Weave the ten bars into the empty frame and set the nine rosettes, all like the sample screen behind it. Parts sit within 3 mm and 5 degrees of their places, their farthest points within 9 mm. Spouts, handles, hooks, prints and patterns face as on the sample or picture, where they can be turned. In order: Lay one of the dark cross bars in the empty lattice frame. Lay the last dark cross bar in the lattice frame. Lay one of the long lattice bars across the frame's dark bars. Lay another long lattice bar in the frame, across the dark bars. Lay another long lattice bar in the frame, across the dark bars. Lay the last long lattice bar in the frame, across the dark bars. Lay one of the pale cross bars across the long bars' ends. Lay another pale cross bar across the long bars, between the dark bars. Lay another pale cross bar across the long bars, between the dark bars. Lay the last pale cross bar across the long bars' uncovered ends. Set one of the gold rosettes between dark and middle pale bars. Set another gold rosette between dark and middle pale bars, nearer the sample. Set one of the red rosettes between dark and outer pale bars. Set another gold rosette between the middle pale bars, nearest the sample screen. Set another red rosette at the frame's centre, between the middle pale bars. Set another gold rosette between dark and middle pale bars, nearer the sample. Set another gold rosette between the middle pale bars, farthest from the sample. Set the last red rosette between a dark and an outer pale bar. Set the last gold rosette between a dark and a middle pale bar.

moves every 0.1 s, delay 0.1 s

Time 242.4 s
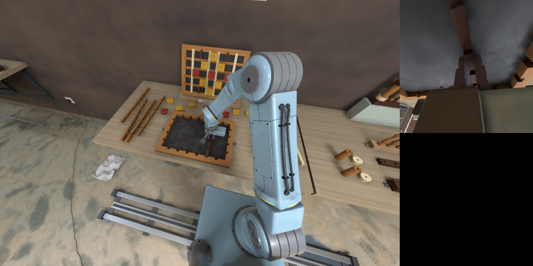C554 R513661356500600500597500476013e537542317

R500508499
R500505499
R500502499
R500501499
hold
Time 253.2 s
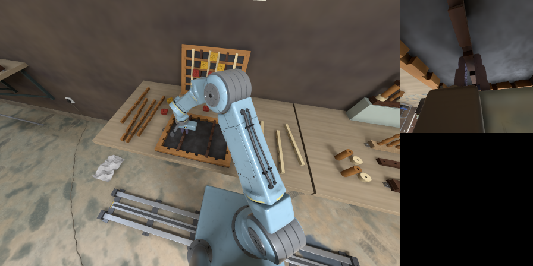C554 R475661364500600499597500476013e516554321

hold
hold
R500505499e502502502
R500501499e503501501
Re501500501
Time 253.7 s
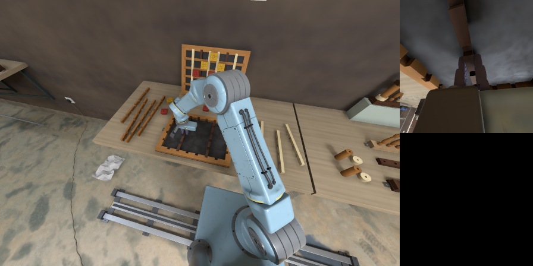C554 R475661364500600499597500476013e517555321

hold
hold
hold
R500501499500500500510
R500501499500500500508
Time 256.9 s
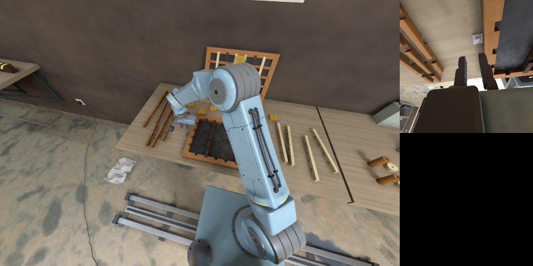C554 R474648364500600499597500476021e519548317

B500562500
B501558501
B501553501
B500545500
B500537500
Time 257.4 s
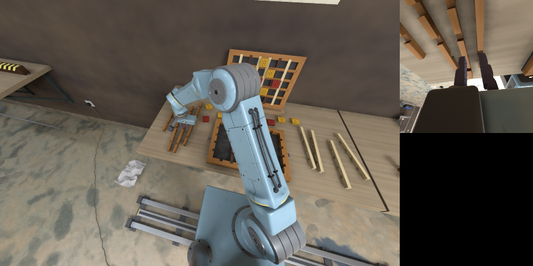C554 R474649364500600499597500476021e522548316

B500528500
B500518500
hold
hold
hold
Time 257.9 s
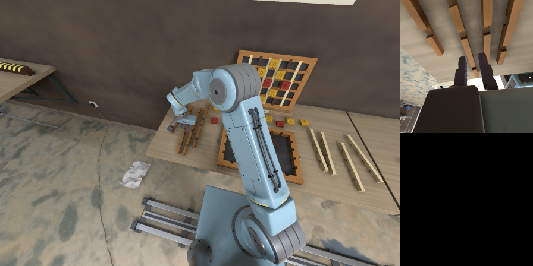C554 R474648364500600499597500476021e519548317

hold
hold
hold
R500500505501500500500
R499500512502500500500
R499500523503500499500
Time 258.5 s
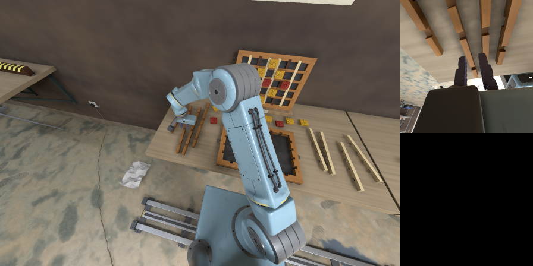C554 R474648366500600500597500476021e519549317

R499501534505501498500
R498502544507501498500
R497502550508500498500
R498503552508501498500
R498504551508501498500
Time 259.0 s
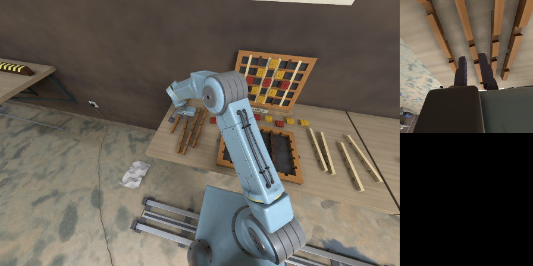C554 R473649388503599511597499475021e514561325

R498504544508501499500
R498503536506500499500
R499502527505500499500
R499502518
R500501510502500500500
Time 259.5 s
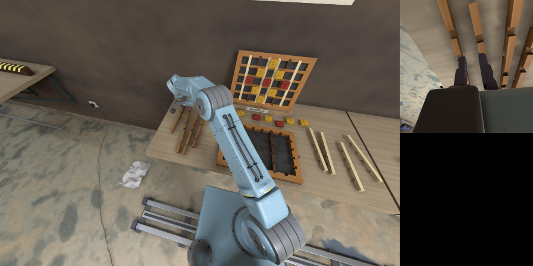C554 R472651407506597522597500475021e510575331

R500501506
hold
hold
hold
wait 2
R496503501
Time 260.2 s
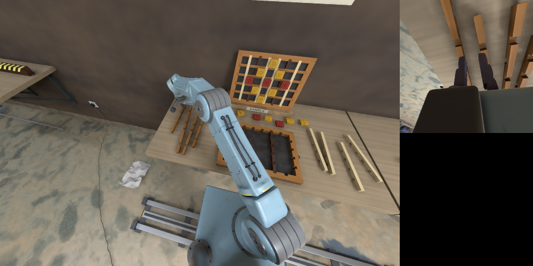C554 R472651410506597523597500475021e510576332

R491508501
R486515502
R484519502500501500500
R489519502
R496516500
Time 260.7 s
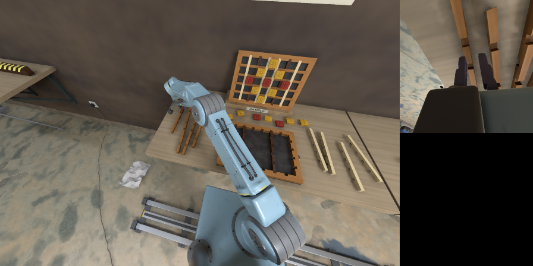C554 R467657410506597523597500474021e506583333

R500510500
R500506500
R500503500
R500502500
hold
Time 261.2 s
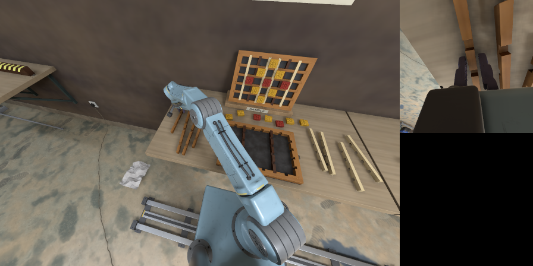C554 R466662410506597523597500474021e505587334

hold
R500500500500500500479
hold
hold
hold
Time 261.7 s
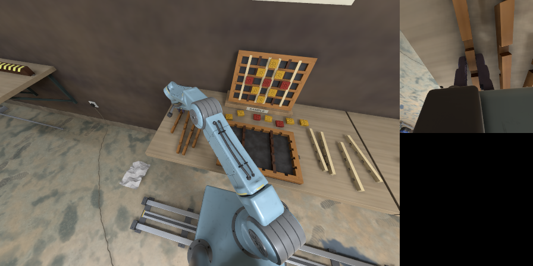C554 R466663411506597523597500474013e505587334

hold
hold
R500499500
R500494500
R501487500
R503476499500501500500
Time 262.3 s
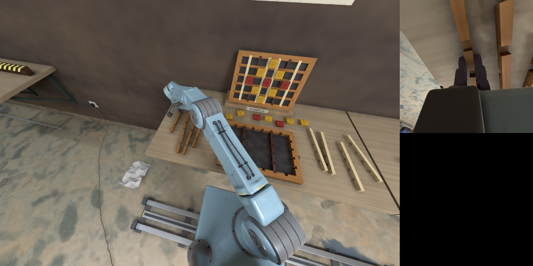C554 R466661410506597523597500474013e505585333

R508470497500503500500
R520473491500507500500
R533483485500512500500
R542490481500516500500
R546494479499518500500e523464489
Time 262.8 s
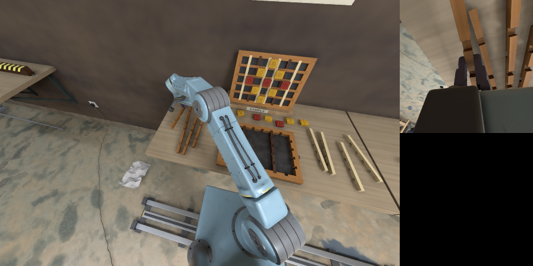C554 R476649406509597522592501461013e512567328

R550496479499519501500
R550496479499519501500
R548496478499518500500
R548497478500518500500
R549498478500519500500
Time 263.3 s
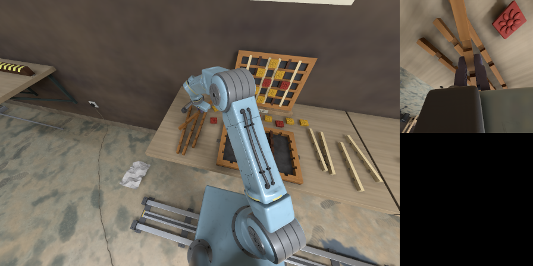C554 R504647394515597517572501431013e523551321

R549499478499519500500
R548499479499518501500
R548499478499518501500
R549500478499519500500
R549501478500519500500
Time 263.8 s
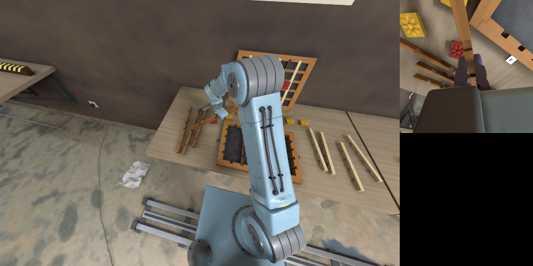C554 R530646382519598510544501410013e532542315

R549502478500519500500
R549502478499519500500
R547503479499518501500
R548503478500518501500
R548503478500518500500e522496497
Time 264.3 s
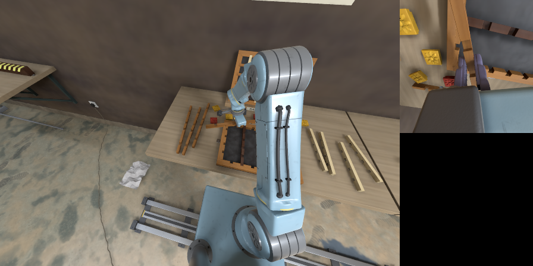C554 R555647372520598503512501401013e540539313

R547504479499519500500
R542503481500516500500
R534503484500513500500
R523506489500509500500
R514509494499506500500
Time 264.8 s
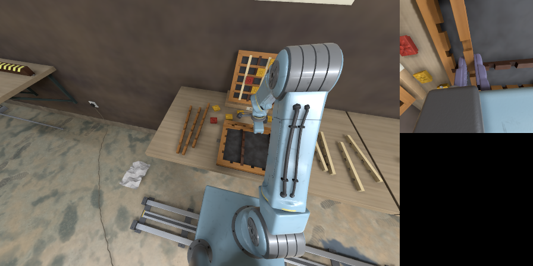C554 R580649360520598496479501402013e552537313

R506508497
R502505499
R500502500
hold
hold
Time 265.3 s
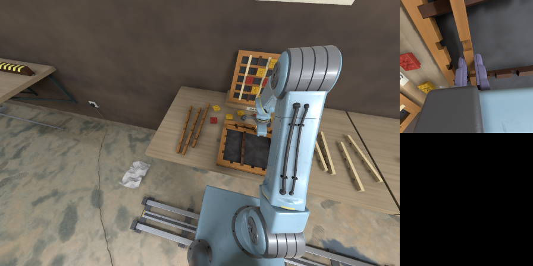C554 R582652359520598495476500403013e553539314

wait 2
R500501502
R500501504500500501500
R499501504
R499501502
R499502501
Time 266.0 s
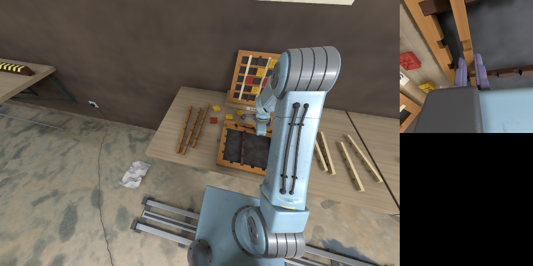C554 R582653361519598495476500403013e553539315

R500503501
R501504500
R501504500
R501503499
R502503499
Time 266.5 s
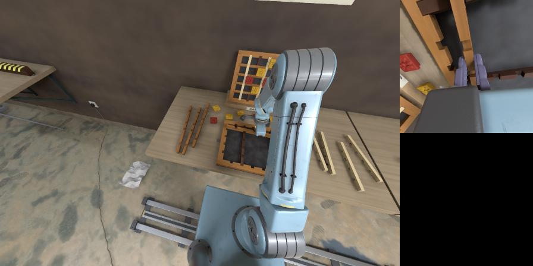C554 R582655361519598495476500403013e553541316

R502505500499500500500
R501508500
R500510500500500499500
R500510500500500499500
R499510500500500499500
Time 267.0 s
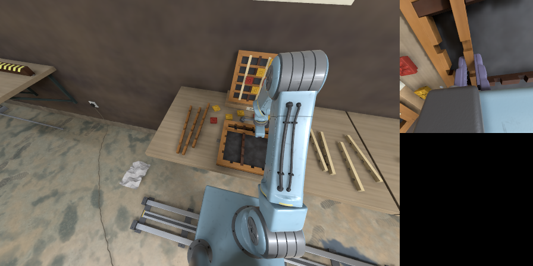C554 R583658361521598494476499403013e552543319

R499510500500500499500
R499510500
R499510500
hold
hold
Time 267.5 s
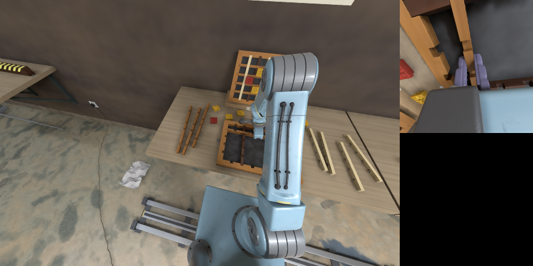C554 R583661361523597494475499403013e551545321

R499504500
R499501500
R499500500
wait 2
R499500501500500500510
R499500501500500500508
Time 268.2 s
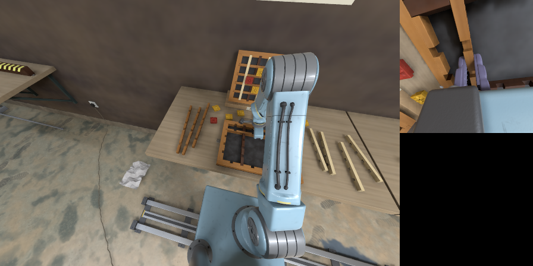C554 R583661361523597494475499403013e550545321

hold
hold
hold
R501499502
R501496502
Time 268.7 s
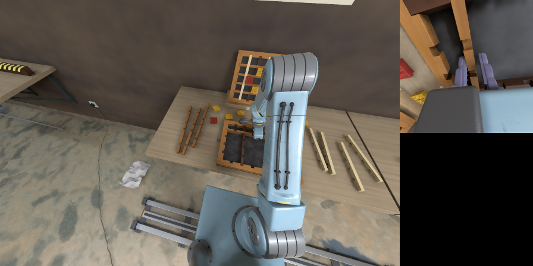C554 R582661361523597494475499403021e551545321

R500492501
R498484501500499500500
R496476501500498500500
R490477501499495501500
R481486503499491502500
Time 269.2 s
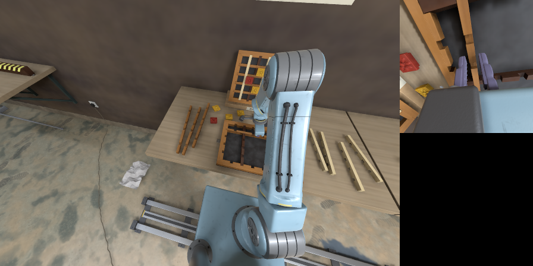C554 R581653362523597494478499403021e550540315

R472493506499487502500
R465495506499484502500
R462496506499483502500
R462497506498482502500e493497496
R461497507498482502500
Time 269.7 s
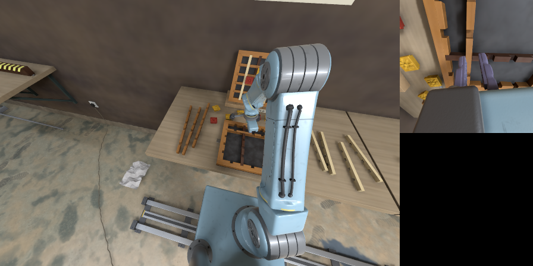C554 R564649364520598498505496400021e545537312

R461497507499482503500
R461497506499482503500
R461498506498482503500
R460499507498482502500
R461499506498482502500
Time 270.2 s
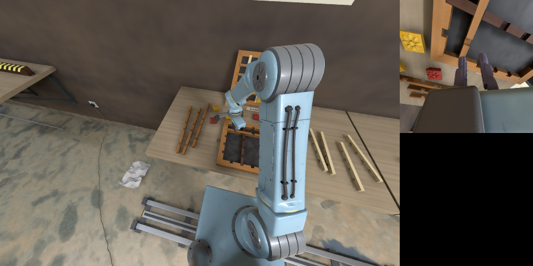C554 R542647368515599500540494408021e540538312

R461499506499482503500
R461500506499482503500
R462501507499483502500
R461502506498482502500
R461503506498482503500
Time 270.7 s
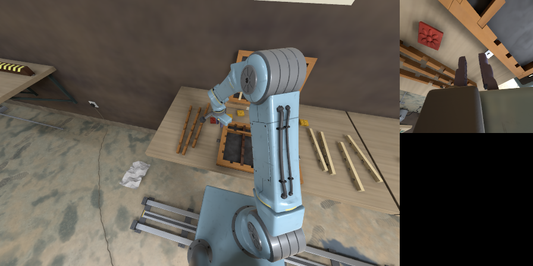C554 R521647371511599502568494427021e534541314

R461503506499482503500
R461504506499482503500
R461504506499482503500
R462505506498483502500
R462504505498483502500
